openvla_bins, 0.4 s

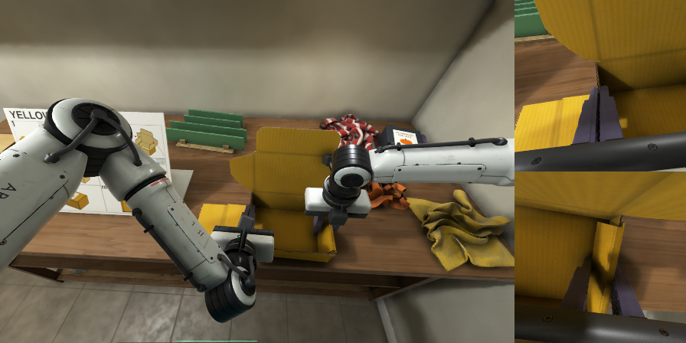R 180 162 537, 6 66 75, 99 3 -11, 26. L -20 109 545, 8 -30 95, 100 7 -6, 2. Base. Head 0 49. Camera 535, 0 -66 -75

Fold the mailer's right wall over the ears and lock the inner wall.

134 128 127 128 128 128 0 128 128 128 128 128 128 0 128 128 128 128 128
